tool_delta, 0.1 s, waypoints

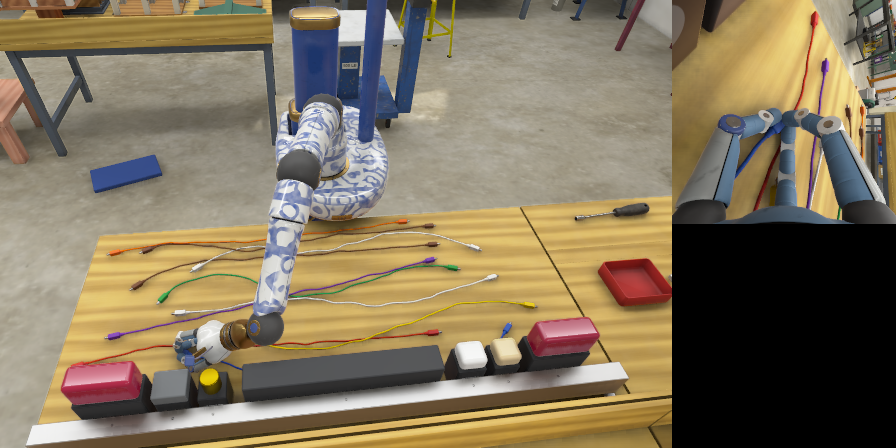R -327 946 513, -81 57 9, -14 -35 93, 5, tips 0 -12 146, 6 3 143, -8 11 146. Base. Camera 962, 2 72 70, 100 -2 0

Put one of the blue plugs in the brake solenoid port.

R519522485501500500495t500505498i499500500m503492497 B500500500
